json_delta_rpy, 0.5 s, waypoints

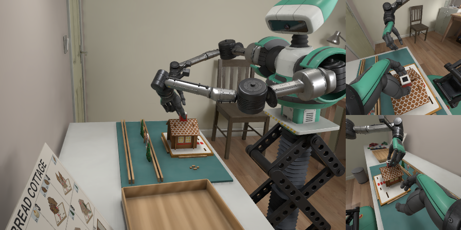R 452 -254 960, -34 51 -79, 74 66 11, 44, tips 15 17 124, 23 76 125, 6 76 125, -10 40 66, -22 40 59. L 488 -47 974, -51 5 -86, 2 100 5, 36, tips 15 -21 125, 23 -72 126, 6 -72 125, -10 -41 64, -22 -39 57. Base. Camera 788 1154 1387, -20 -93 -32, -98 20 5

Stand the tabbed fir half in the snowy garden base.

{"right": {"position": {"x": 0.0, "y": 0.1, "z": 0.0}, "thumb": {"thumb_x": -0.2, "thumb_y": 0.5, "thumb_z": -0.1}, "index": {"index_x": 0.0, "index_y": -0.5, "index_z": 0.0}, "middle": {"middle_x": 0.0, "middle_y": -0.4, "middle_z": 0.0}, "ring": {"ring_x": 0.0, "ring_y": 0.0, "ring_z": -0.2}, "little": {"little_x": 0.4, "little_y": 0.0, "little_z": -0.6}}, "left": {"position": {"x": 16.2, "y": 3.6, "z": 24.3}, "rotation": {"roll": 2.0, "pitch": -1.0, "yaw": 2.5}, "grip": 0.31, "thumb": {"thumb_x": 0.0, "thumb_y": -6.0, "thumb_z": 0.0}, "index": {"index_x": 0.0, "index_y": 5.0, "index_z": 0.0}, "middle": {"middle_x": 0.0, "middle_y": 5.0, "middle_z": 0.0}, "ring": {"ring_x": 0.0, "ring_y": 0.0, "ring_z": 2.0}, "little": {"little_x": 1.0, "little_y": 0.0, "little_z": 2.0}}, "base": {"forward": 0.0, "left": -0.1, "turn_left": 0.0}}
